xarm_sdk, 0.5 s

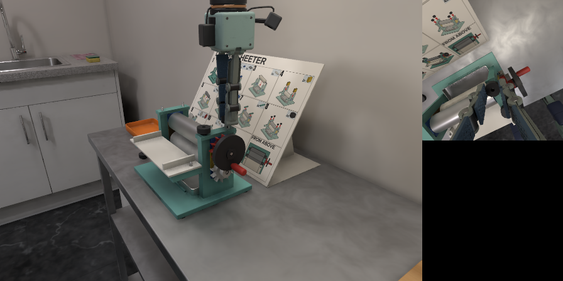R 510 63 991, 0 0 -100, -24 -97 0, 24. Base. Camera 186 -389 1171, 49 78 -40, 84 -54 -2
arm.set_servo_cartesian([509.8, 63.1, 990.7, -179.8, -0.2, -13.6])
arm.set_gripper_position(147)
base.move(0.0, 0.0, 0.0)

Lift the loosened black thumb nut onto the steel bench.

arm.set_servo_cartesian([509.9, 62.3, 997.8, -179.7, -0.2, -8.3])
arm.set_gripper_position(0)
base.move(0.0, 0.1, 0.0)
